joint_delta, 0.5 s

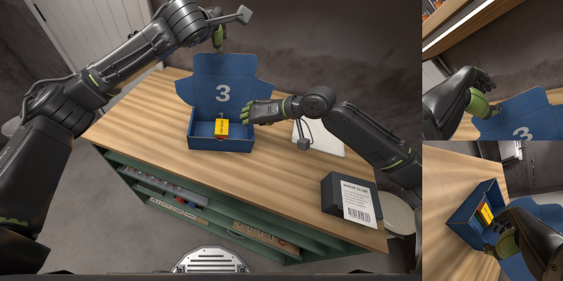R joints 50 49 -50 106 74 -55 -53, 530 -153 111, 53 0 -85, 6 100 3, 34, tips 15 23 124, 21 72 125, 4 71 126, -12 72 122, -27 74 109. L joints 83 16 -64 89 29 -69 65, 642 -32 331, 46 -29 -84, -87 6 -50, 36, tips 15 -21 124, 21 -72 125, 4 -73 125, -13 -73 122, -27 -75 109. Torso joints 458. Base. Head 0 52. Camera 100 -1 560, 62 0 -79, 0 -100 0

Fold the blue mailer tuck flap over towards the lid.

R465493488480482538477486t501512498i499494500m500494499r500495500l500495500 L475509478514466516527481t501489498i500507500m500506499r500505500l500505500 B500500500 E500500
